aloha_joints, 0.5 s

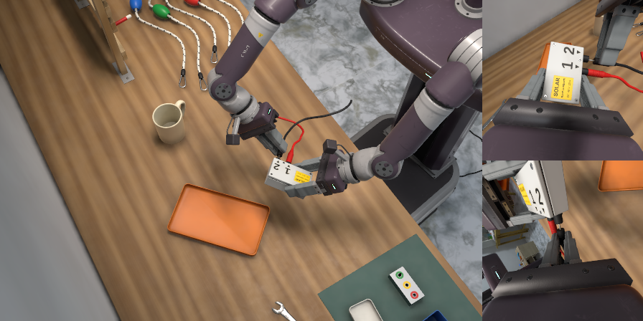R joints 0 59 8 66 -140 -70 -65, 525 -58 169, -24 60 -76, 59 -53 -61, 13. L joints -4 10 84 53 116 38 15, 556 35 176, 61 -59 -52, -78 -55 -29, 64. Torso joints 750. Camera 971 422 1350, -26 -38 -88, -77 63 -4
[-0.062, 0.168, 1.475, 0.928, 2.016, 0.658, 0.255, 0.68, 0.007, 1.034, 0.146, 1.152, -2.446, -1.214, -1.138, 0.13, 0.750]

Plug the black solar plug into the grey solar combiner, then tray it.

[-0.060, 0.167, 1.471, 0.934, 2.003, 0.665, 0.260, 0.57, 0.000, 1.052, 0.132, 1.122, -2.448, -1.228, -1.124, 0.00, 0.750]
